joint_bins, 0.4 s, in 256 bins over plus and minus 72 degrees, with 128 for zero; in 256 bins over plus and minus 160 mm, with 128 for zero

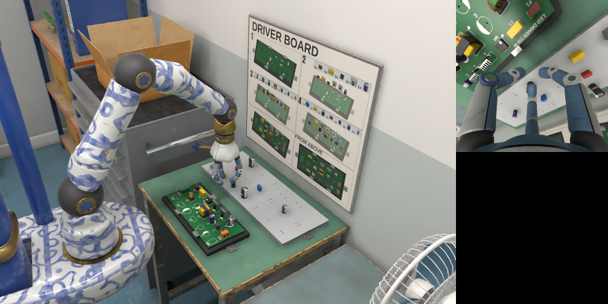R joints -7 26 8 105 -4 49 -12, 495 107 66, 0 0 -100, 87 49 0, 27, tips 0 -22 146, 18 11 146, -19 11 146. Torso joints 469. Base. Camera 92 -901 879, 32 77 -55, 92 -38 -1

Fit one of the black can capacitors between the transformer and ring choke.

122 156 135 79 119 149 106 52 128 128 128 128 128 128 128 128 128 128 128 128 128
